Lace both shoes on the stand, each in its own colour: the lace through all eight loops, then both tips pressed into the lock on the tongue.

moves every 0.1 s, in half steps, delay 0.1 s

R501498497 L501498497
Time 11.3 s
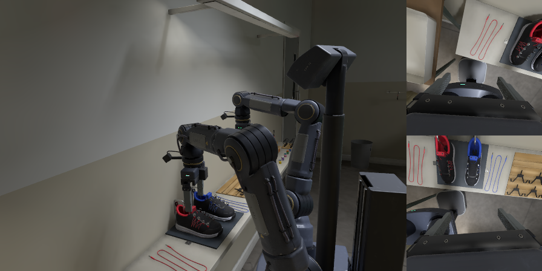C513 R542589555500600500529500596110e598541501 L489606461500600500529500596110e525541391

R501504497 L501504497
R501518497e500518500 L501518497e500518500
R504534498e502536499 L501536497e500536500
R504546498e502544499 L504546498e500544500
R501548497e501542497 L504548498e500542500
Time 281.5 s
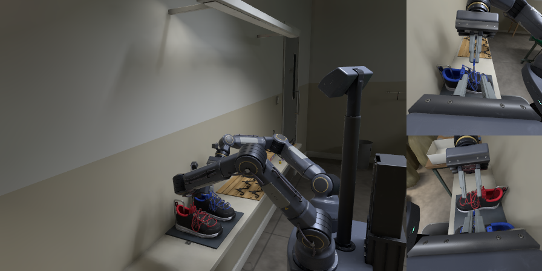C513 R506629558464569437413501550004e600601619 L500631545542545579588502452030e537571464

R500504511515524480500 L493504488496498506500
R500504511517524479500 L494506492496500506500
R500506511517524479500 L495506493496500506500
R498506512515524480500 L496506495496500506500
R498506512515524480500 L495506498494500507500
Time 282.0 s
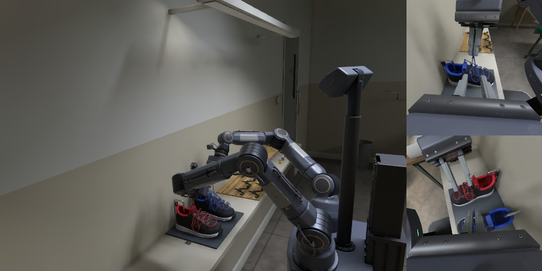C513 R505631561467583455427508568004e599592612 L497633543539550578588505453030e538571463

R498508510515524480500 L496506502494500507500
R498508510515524480500 L497506503496500506500
R496508511515524480500 L498506505496500506500
R495510509515524480500 L499506507496498506500
R495512509515524480500 L498506510496498506500e502498514
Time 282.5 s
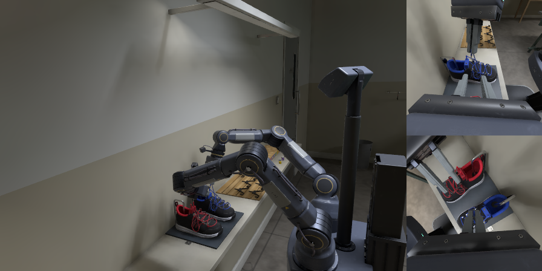C513 R504634564476594474446509584004e593586603 L496635544535556575588508452030e538570465

R495514509515524480500 L498508512496500506500e501500517
R495514509515524480500 L500508515496500506500
R493516509515524480500 L501508517497500508500
R493516509516524482500 L503506518496500506500
R494514507514522483500 L504506520496500506500
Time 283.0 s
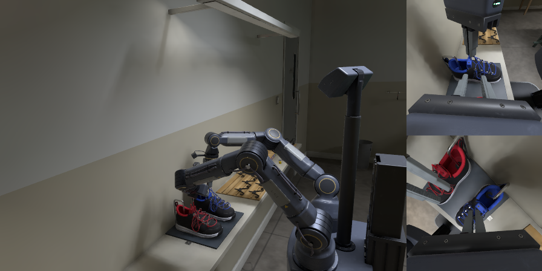C513 R501638567491599492469504595004e584587592 L495637548532560573587512453030e539570468

R494512507512518486500 L502506519496498506500
R494512507507510491500 L503506516497498503500
R496510506503504497500 L505506515497500503500
R500506504 L502502510
R501502502500500500500
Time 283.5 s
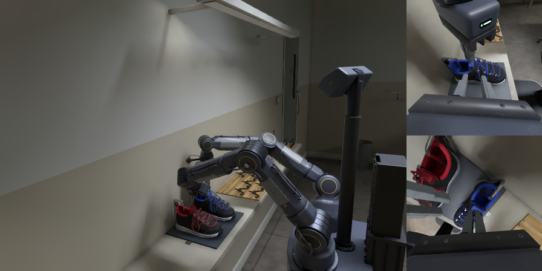C513 R499641569500600500480500598004e576590584 L495639552529564572587514453030e539570471

R502498499
hold
hold
R504500500
R505504502
R505506502
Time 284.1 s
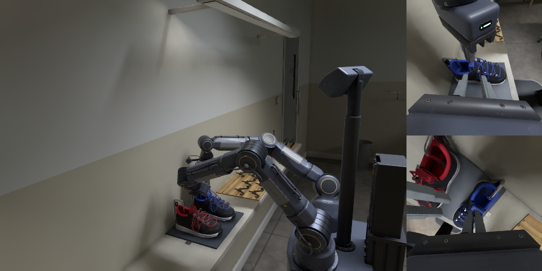C513 R500642569500600500480500598004e576590585 L495639552529564572587514453030e539570471

R504510500
R504512498
R502512499
R503512501 L503500501
R503516501
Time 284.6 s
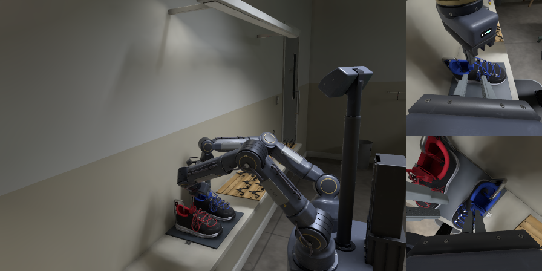C513 R500644569500600500480500598004e577591586 L495639552529564572587514453030e539570471

R503516501
R503518501
R503520501
R503514501
R503514501501500497500
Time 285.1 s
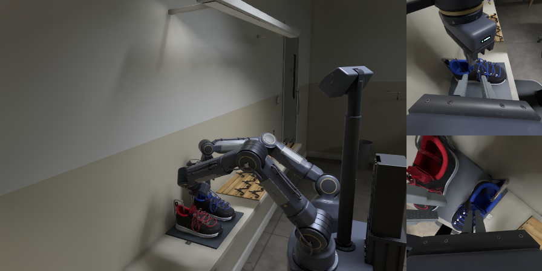C513 R500646569499600500480500598004e577591586 L495639553529564572587514453030e539570471

hold
hold
R503508501
R503504501
R503500501
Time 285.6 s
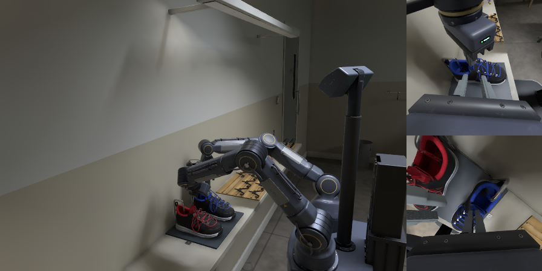C513 R500647569500600500480500598004e576591586 L495639553529564572587514453030e539570471

R503498501500500500510
R503498501500500500506
hold
hold
hold
hold
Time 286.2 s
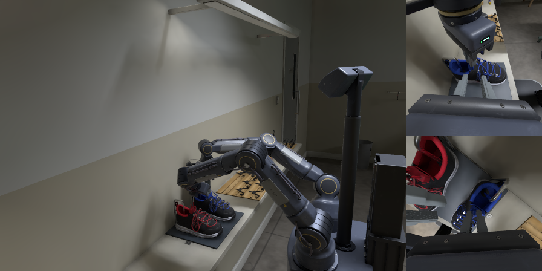C513 R500646569501600500480500598010e576592586 L495639553529564572587514453030e539570471

R504496498
R504490498
R502482499
R503470501
R504460500499500503540e501496497 L502494499498498501520
R510450502496492511500 L505472496491488500500
